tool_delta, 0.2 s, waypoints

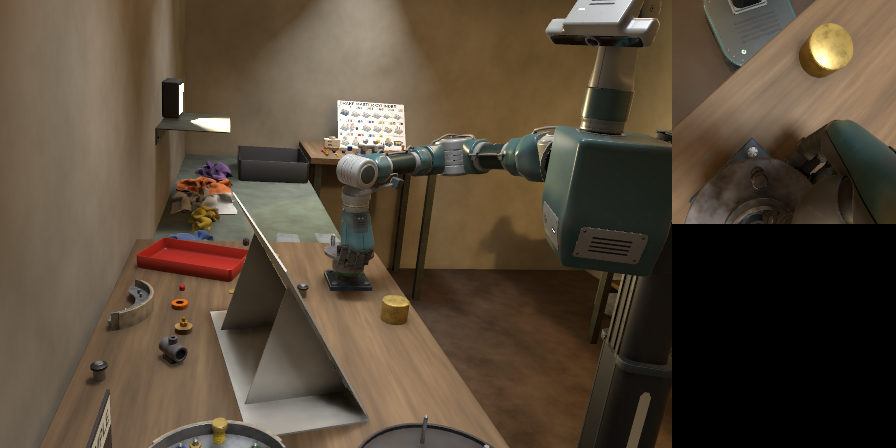R 84 471 1279, -15 79 59, 30 60 -74, 20, tips 16 29 123, 18 65 124, 4 64 124, -12 61 120, -28 63 109. Base. Camera 555, 2 29 96, 100 -8 0

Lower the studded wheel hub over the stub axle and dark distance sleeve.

R500500497501500501484t500538482i501476492m501491498r501492496l501497499 B500500500
